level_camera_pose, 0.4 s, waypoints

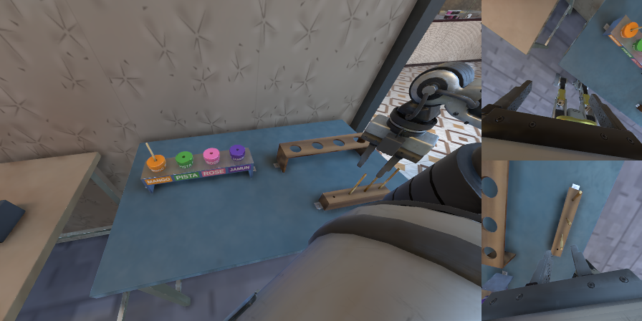R 335 326 293, 0 100 0, 66 0 -75, 36. L -336 142 71, 0 100 0, 82 0 58, 110. Base. Head -35 46. Camera 493, 0 72 70, 100 0 0
R584582323500600500566500425036 L416535268500600500582500558110 B500500500 E500500

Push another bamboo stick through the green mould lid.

R583597323500600500566500425037
